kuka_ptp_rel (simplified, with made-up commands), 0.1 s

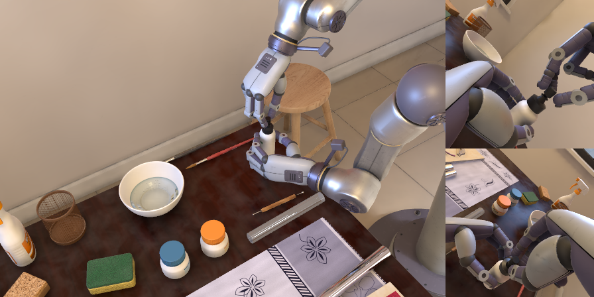R joints -39 59 65 -15 35 -2, 586 179 171, -2 -2 -100, 67 74 -2, 8, tips 17 40 136, 24 69 139, 5 59 137, -11 28 71. L joints 16 51 127 -43 -75 70, 588 181 105, 40 -91 -10, -92 -40 0, 29, tips 16 -27 136, 24 -72 138, 5 -73 138, -14 -73 133. Camera 531 990 901, 14 -69 -71, -99 -12 -7

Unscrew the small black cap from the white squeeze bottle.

R: PTP_REL {A1 -0.77, A2 -0.08, A3 2.22, A4 -8.70, A5 0.52, A6 13.84}
R: GRIP(19.2)
R: SET_thumb({thumb_x 0.0, thumb_y 1.7, thumb_z 0.6})
R: SET_index({index_x 0.1, index_y -1.2, index_z 0.4})
R: SET_middle({middle_x 0.0, middle_y 1.0, middle_z 0.7})
R: SET_ring({ring_x 0.0, ring_y 0.0, ring_z 1.4})
L: GRIP(14.4)
